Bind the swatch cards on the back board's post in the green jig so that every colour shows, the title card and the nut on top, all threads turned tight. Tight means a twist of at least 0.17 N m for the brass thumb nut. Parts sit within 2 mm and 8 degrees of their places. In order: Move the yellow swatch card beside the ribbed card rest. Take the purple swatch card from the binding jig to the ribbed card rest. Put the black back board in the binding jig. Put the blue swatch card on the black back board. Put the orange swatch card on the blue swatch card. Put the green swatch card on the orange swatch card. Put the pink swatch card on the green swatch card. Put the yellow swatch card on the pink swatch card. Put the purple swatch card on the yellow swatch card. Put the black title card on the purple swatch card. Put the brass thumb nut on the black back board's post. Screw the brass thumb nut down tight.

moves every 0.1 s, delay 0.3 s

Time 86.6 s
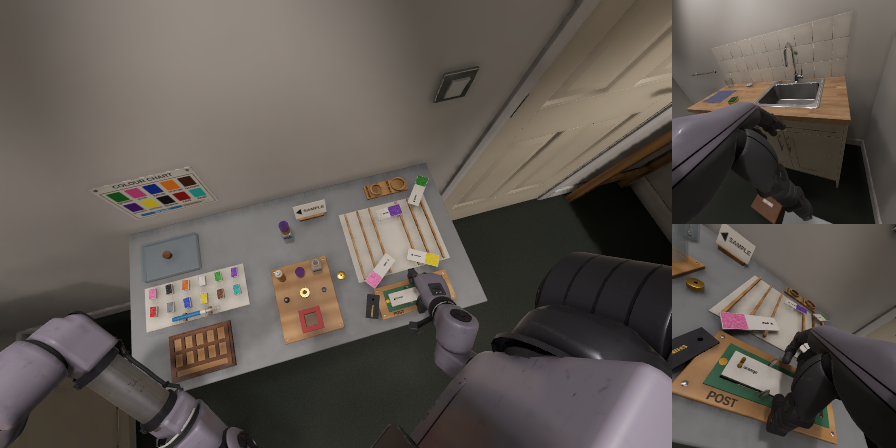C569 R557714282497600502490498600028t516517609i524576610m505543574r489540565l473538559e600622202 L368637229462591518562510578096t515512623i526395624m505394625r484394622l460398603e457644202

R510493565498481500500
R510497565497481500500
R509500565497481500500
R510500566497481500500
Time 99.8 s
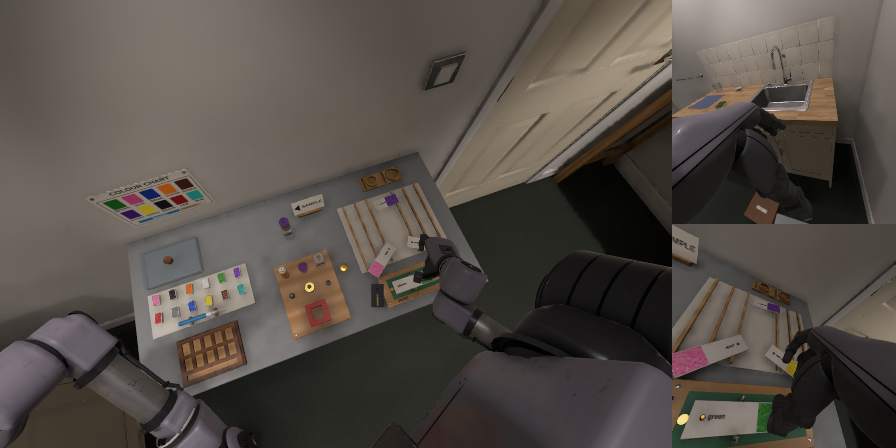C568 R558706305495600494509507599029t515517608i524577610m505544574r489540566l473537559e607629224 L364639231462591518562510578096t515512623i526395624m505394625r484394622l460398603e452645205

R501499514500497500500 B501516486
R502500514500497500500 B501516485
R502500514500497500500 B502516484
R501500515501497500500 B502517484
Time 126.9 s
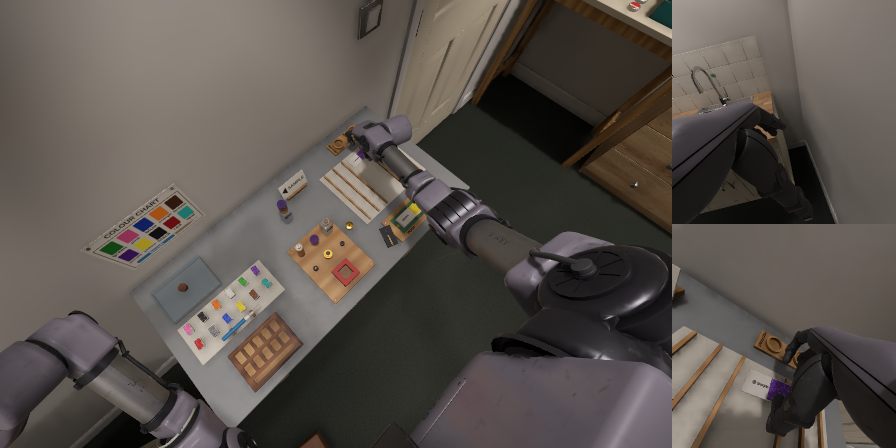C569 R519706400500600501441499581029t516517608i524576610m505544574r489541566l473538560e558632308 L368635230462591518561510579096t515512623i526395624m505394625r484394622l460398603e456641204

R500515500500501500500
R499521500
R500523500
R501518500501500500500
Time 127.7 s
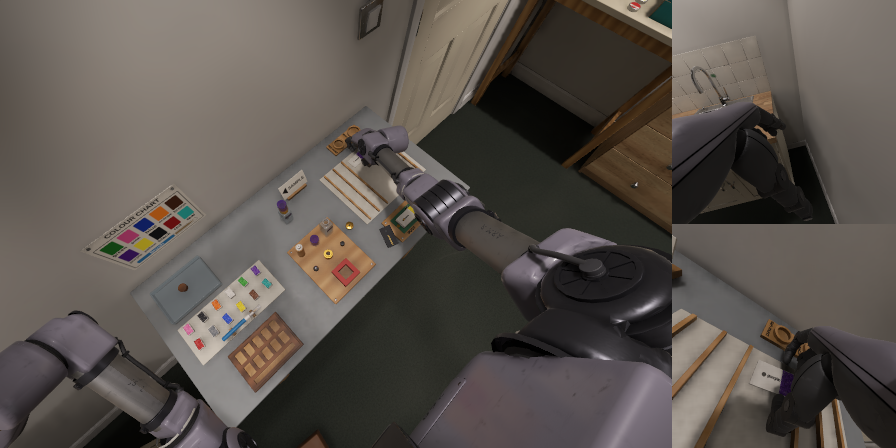C569 R519716400500600502442498581029t516517608i524576610m505544574r489541566l473538560e551629311 L367635230462591518561510579096t515512623i526395624m505394625r484394622l460398603e456641204

hold
Rt500505500i500497500
Rt500507500i500495500
hold
Ri500495500
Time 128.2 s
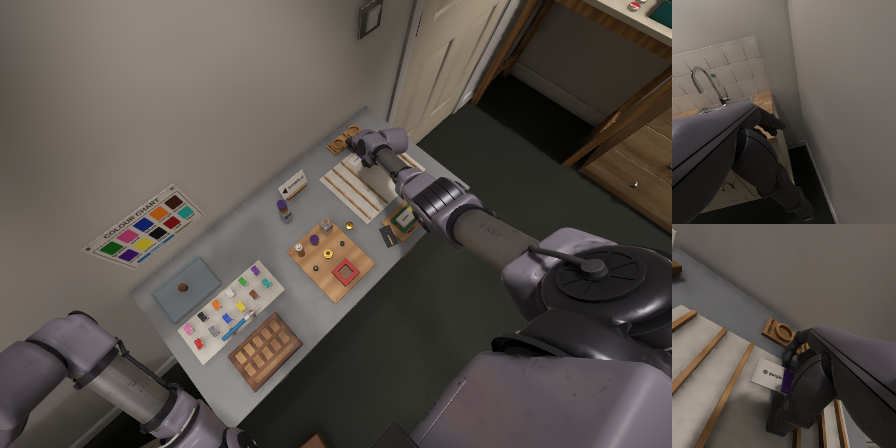C569 R519717400500600502442498581029t516517608i524576610m505544574r489541566l473538560e549628312 L368635230462591518561510579096t515512623i526395624m505394625r484394622l460398603e456641204

Ri500495500
Rt500501500i500495500
Rt500498500i500499500
Rt500502499i500497499m500500499r500500499l500500498
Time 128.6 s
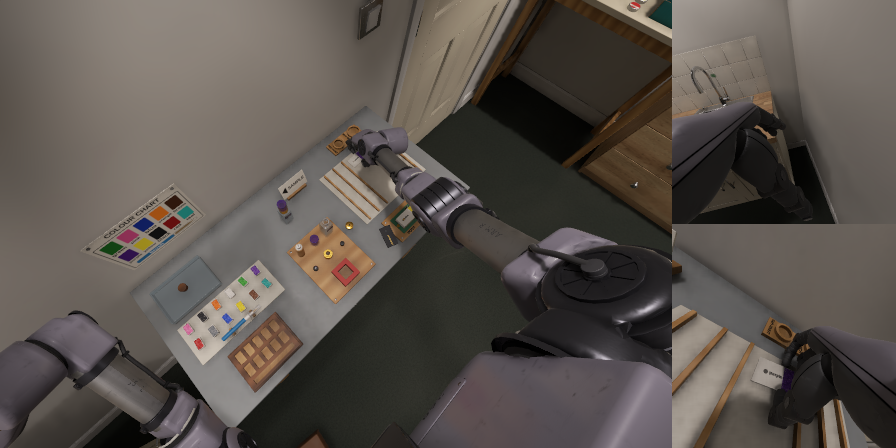C569 R519717400500600502442498581019t516523608i523571609m505544574r489541566l473538560e549628312 L368635230462591518561510579096t515512623i526395624m505394625r484394622l460398603e456641204

Rm500500497r500500497
Rt500505499i500496499l500500497
Ri500496499m500500497r500500497
hold
Rm500500498l500501499
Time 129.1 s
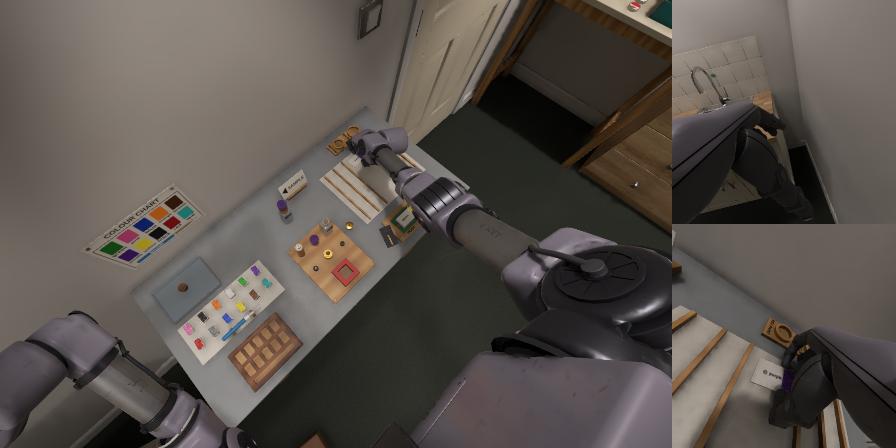C569 R519717400500600502442498581018t516523608i523568609m505544572r489541564l473538558e549628312 L367635230462591518561510579096t515512623i526395624m505394625r484394622l460398603e456641204

R500498500
R500494500
R502486497t501505499i500495498
R507477491499500501500
R515474479t501507498i499493497m500500498r500501498l500500499
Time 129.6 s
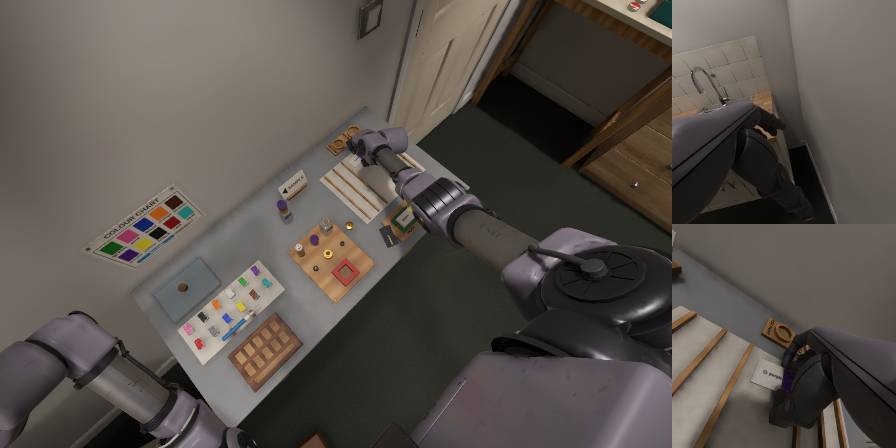C569 R519717400500600502442498581018t515523608i523568610m505544569r489541562l473539556e550628312 L367635230462591518561510579096t515512623i526395624m505394625r484394622l460398603e456641204

R524478466499500502500
R531486453498500502500t501508497i499492497m500500498r500501498l500500498
R534494448497500503500
R535499447497500503500t501510497i499491496m500500498r500501498l500501498
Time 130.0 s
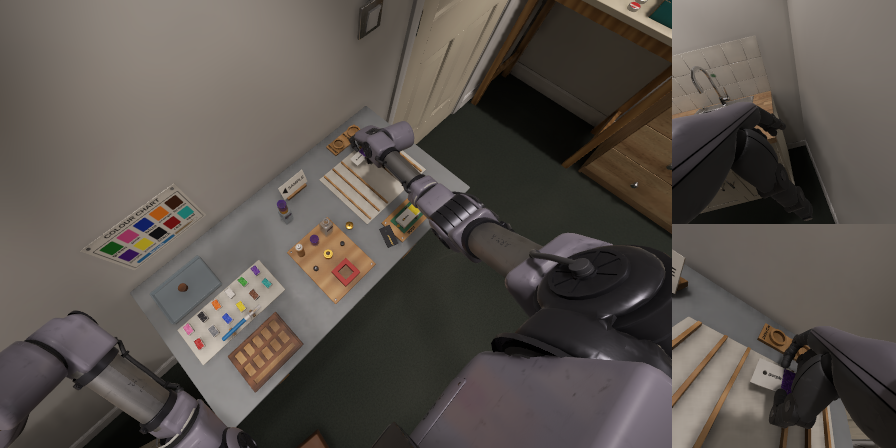C569 R522708397499600501442499581018t515523609i523568610m505544568r489541561l473539555e562635304 L367635230462591518561510579096t515512623i526395624m505394625r484394622l460398603e456641204

R536501446497499503500
R537501446498499503500t502511496i499489495m500501498r500501498l500501498
R537501447498500503500
R535503449497500503500
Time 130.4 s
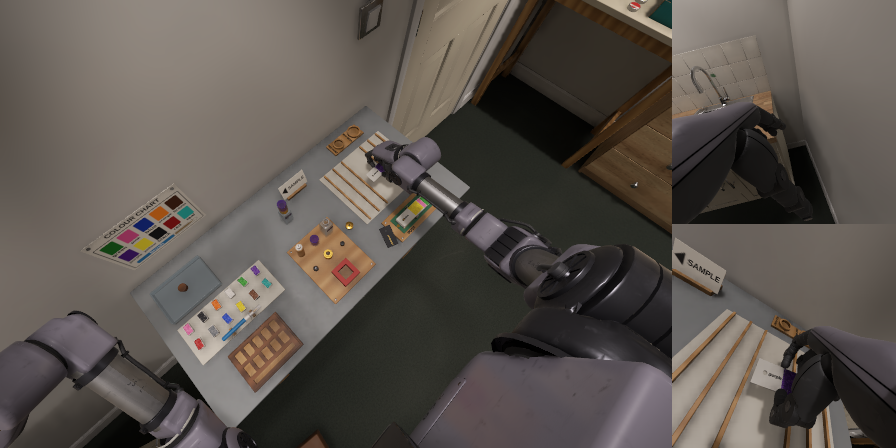C569 R535704377497600499442499582017t515523609i523568610m505544566r488542559l473539553e590637289 L367635230462591518561510579096t515512623i526395624m505394625r484394622l460398603e456641204

R531505454497500503500
R524507464m500500499r500500499
R514508480
R505506492
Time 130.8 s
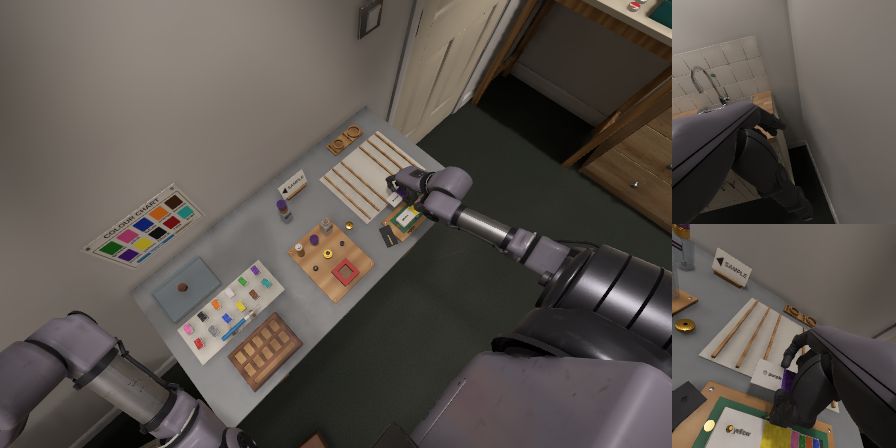C569 R549705355493600496442499581018t515524609i523568610m505545564r488543557l472540551e613627277 L368635230462591518561510579096t515512623i526395624m505394625r484394622l460398603e456641204

R501504498
R501502499
hold
hold
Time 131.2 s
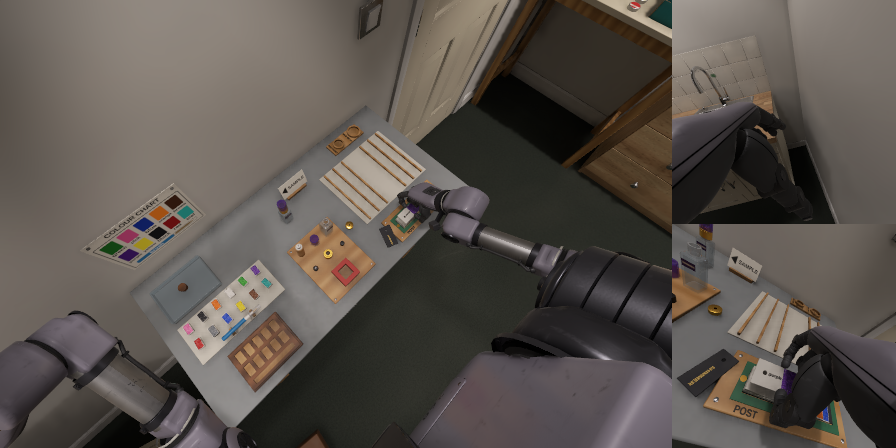C569 R556707345491600495442499581018t515524609i523568610m505545563r488543556l472540551e620623271 L367635230462591518561510579096t515512623i526395624m505394625r484394622l460398603e456641204

R501501500498500500500
R501503500498501500500
R501504500
R500505499499501500500
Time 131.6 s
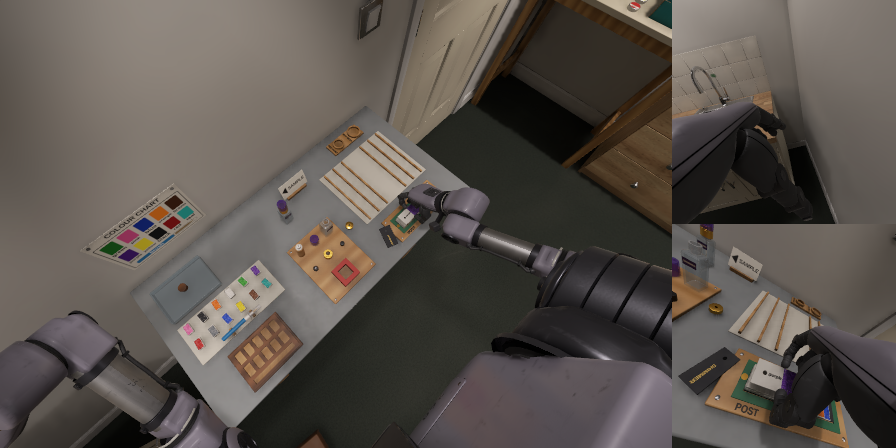C569 R556708345491599495442499581018t515523609i523568610m505545563r488543556l472540551e620623271 L368635230462591518561510579096t515512623i526395624m505394625r484394622l460398603e456641204

R499505500
R499506500
R500507500
R501507500
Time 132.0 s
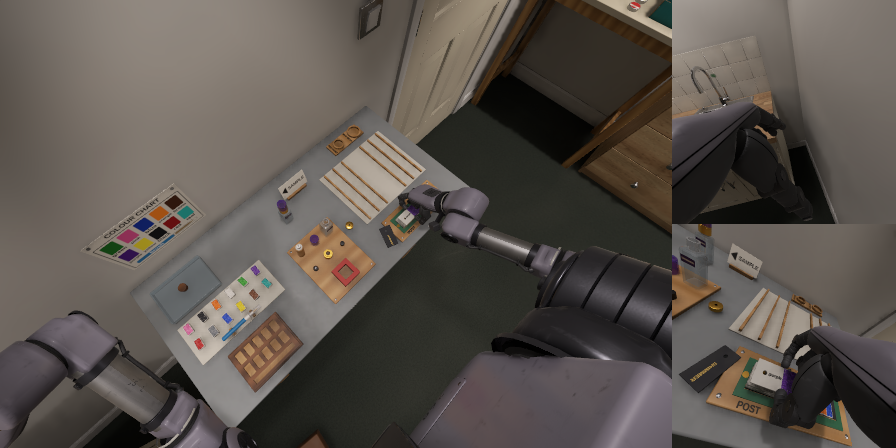C569 R557709344491599493443501582018t515523609i523568610m505545563r488543556l472540551e619623271 L368635230462591518561510579096t515512623i526395624m505394625r484394622l460398603e456641204

R501505500
R500504499
hold
hold
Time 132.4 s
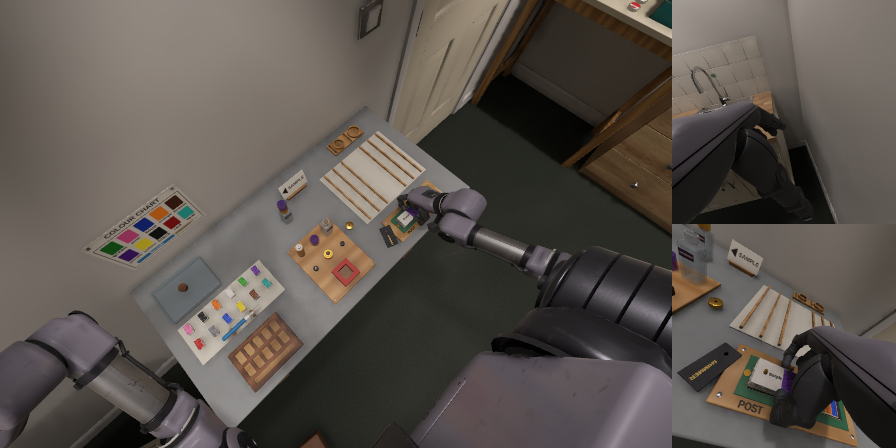C569 R556712344491599492443501582018t515524608i523568610m505545563r488543556l472540551e617625271 L367635230462591518561510579096t515512623i526395624m505394625r484394622l460398603e456641204

R500501499
R499500499
hold
R500501499
hold
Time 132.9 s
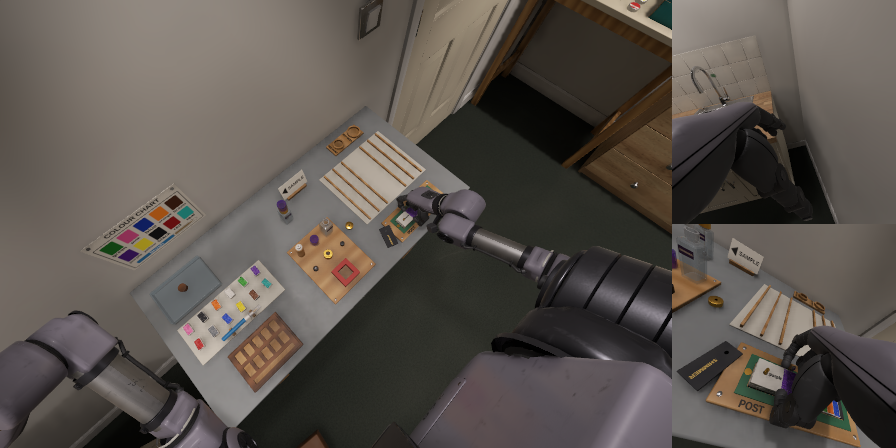C569 R556713344491599493443501582018t515523608i523568610m505545563r488543556l472540551e617626270 L368635230462591518561510579096t515512623i526395624m505394625r484394622l460398603e456641204

hold
Rt501506499i499494498
R500502500t500499500i500499500
Ri500501500
Rt500499500
Rt500499500i500502500
Rt500498500i500502500
Rt500495500i501507500m500500501
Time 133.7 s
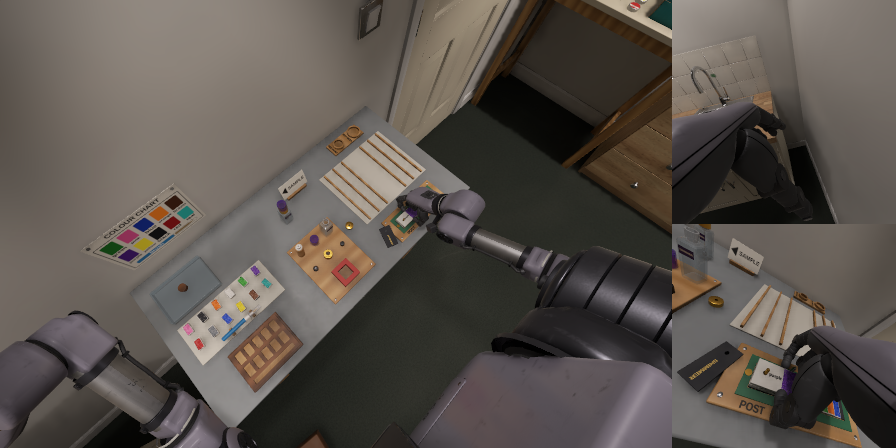C569 R556713344491599492443501582019t515523608i523568609m505545563r488543556l472540551e616626270 L368635230462591518561510579096t515512623i526395624m505394625r484394622l460398603e456641204

Ri501509501m500499505r500498504l500499504
Rm500500506r500497506l501498505
R500500500t501499500i500501500m500500506r500497507l501498506
R500497500t501501500i500498500m500500505r500499506l500499504
R500493500m500499504l500500503
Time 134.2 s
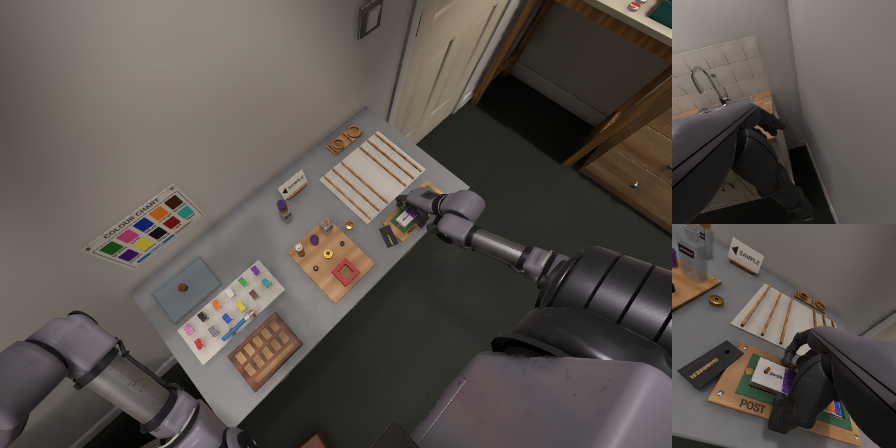C569 R556713344491599492443501582026t515518608i523575609m505545565r488542557l472540552e616626270 L368635230462591518561510579096t515512623i526395624m505394625r484394622l460398603e456641204

R499487499500503500500m500499503
R498482497500509501500i500499500r500500501
R495483494501517502500
R493488492501526503500
